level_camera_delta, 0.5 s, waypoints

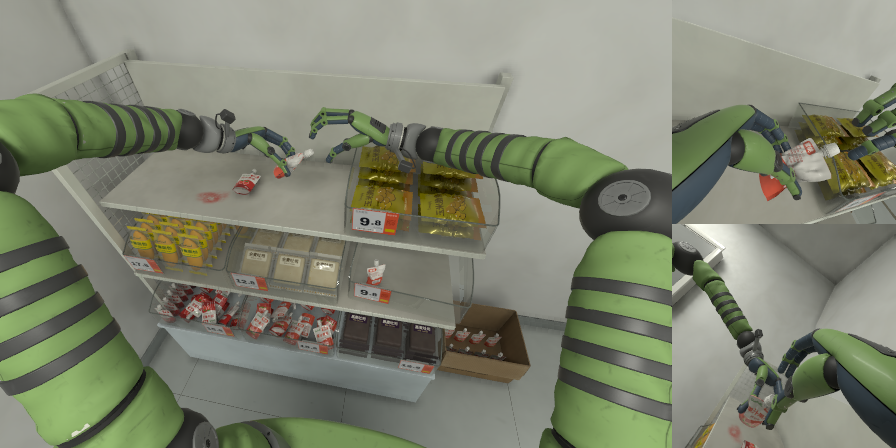R -29 376 628, -84 51 17, -50 -86 10, 58, tips 15 4 146, 23 78 144, 6 77 144. L -123 443 653, 74 67 -11, -16 2 -99, 42, tips 15 -10 147, 23 -66 144, 6 -67 144. Camera 1647, 0 71 70, 100 0 0

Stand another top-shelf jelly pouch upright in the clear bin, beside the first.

R496491507499498502499t500500500i500500500m500500500 L500500500500500500485t500496501i499503500m500502499
